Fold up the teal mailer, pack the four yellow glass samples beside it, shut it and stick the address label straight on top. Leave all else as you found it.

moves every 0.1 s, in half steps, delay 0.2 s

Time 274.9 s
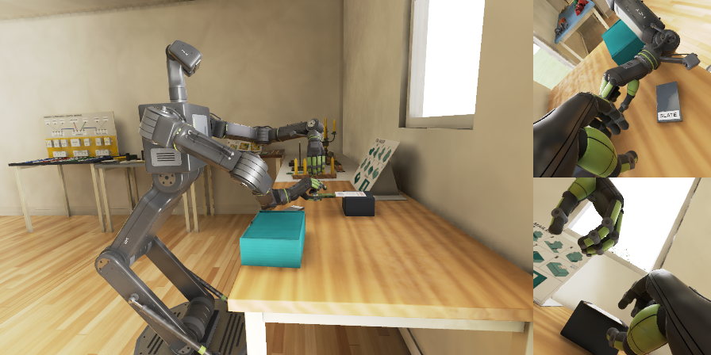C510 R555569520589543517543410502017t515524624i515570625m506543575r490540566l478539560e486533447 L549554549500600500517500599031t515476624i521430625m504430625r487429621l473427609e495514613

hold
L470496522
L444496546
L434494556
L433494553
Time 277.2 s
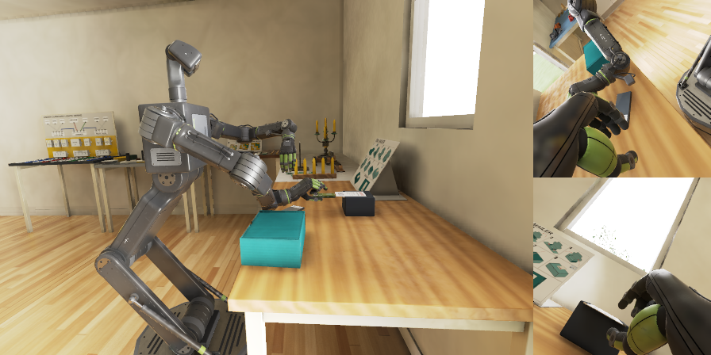C510 R555569520589543517543410502017t515524624i515570625m506543575r490540566l478539560e486533447 L521552574500600500517500599031t515476624i521430625m504430625r487429621l473427609e469512640

R564506510
R535500505e506496525
R521498501e506494518
R516496500
R509498501 L497498498
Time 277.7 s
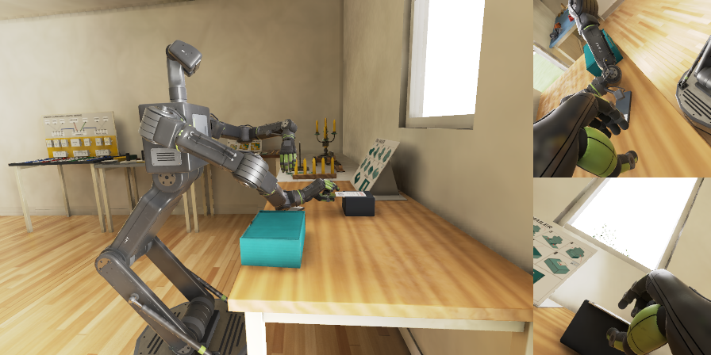C510 R569570522589543517543410502017t515524624i515570625m506543575r490540566l478539560e488533455 L521552574500600500517500599031t515476624i521430625m504430625r487429621l473427609e469512640

hold
hold
Rt500504500i500496500
hold
Ri500496500
R499498497t500503500i500496500
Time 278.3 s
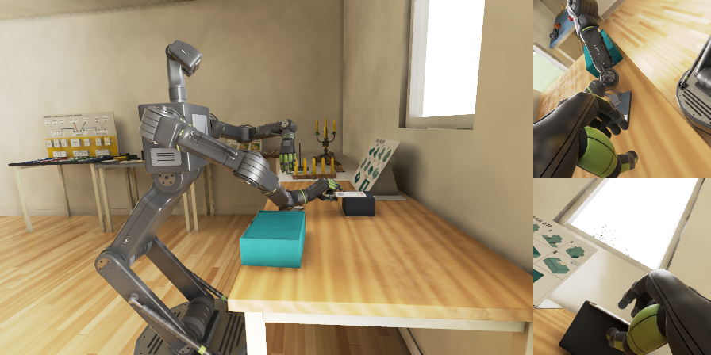C510 R571571522589543517543410502015t515526624i515568625m506543575r490540566l478539560e488533456 L521552574500600500517500599031t515476624i521430625m504430625r487429621l473427609e469512640

Rt500503500i500496500
Rt500503500i500496500
Rt499503500i500496500
Rt499503500i500496500
Rt499503500i500495500
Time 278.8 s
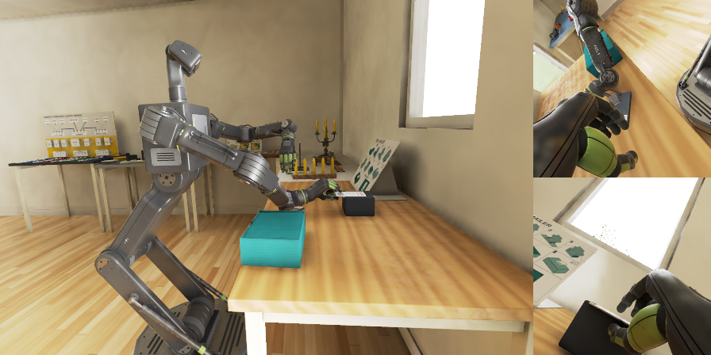C510 R571571522589543517543410502007t516530624i516562625m506543575r490540566l478539560e488533456 L521552574500600500517500599031t515476624i521430625m504430625r487429621l473427609e469512640

Rt500504500i500495500
Rt500504500i500495500
Rt500504500i500495500
Rt500504500i501495500
Rt500504500i500499499
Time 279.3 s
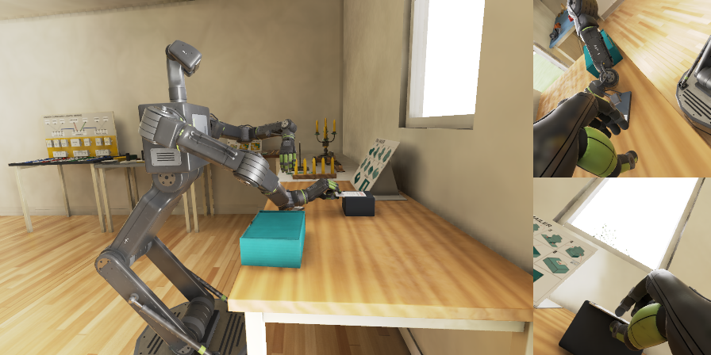C510 R571571522589543517543410502000t515536624i516556626m506543575r490540566l478539560e488533456 L521552574500600500517500599031t515476624i521430625m504430625r487429621l473427609e469512640

Rt500504500i500500499
Rt501502499i501495498r500500499
Rt501506498i502491497m500500498r500500497l501500498
Rt501507497m500500497
Rm500500497r500500497l501500497
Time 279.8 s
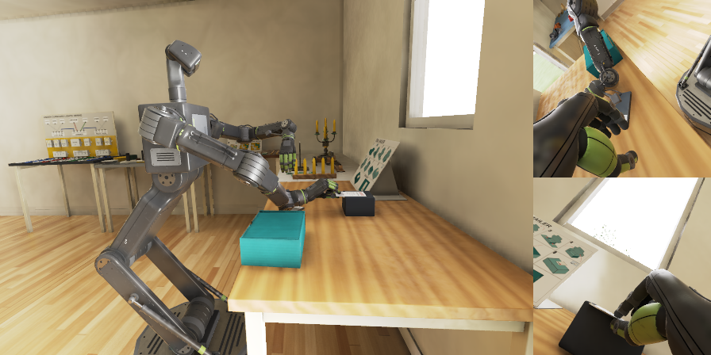C510 R571570522589542517543410501000t515537625i517552626m506543575r490540566l478539559e488533456 L521552574500600500517500599031t515476624i521430625m504430625r487429621l473427609e469512640

Rm500500497r500500497
Ri500494498m500500497r500500497l500500498
R496498500m500500497r500500497l500500498
R496482500m500500497r500500497l500500498
R498464499m500500497r500501498l500501498
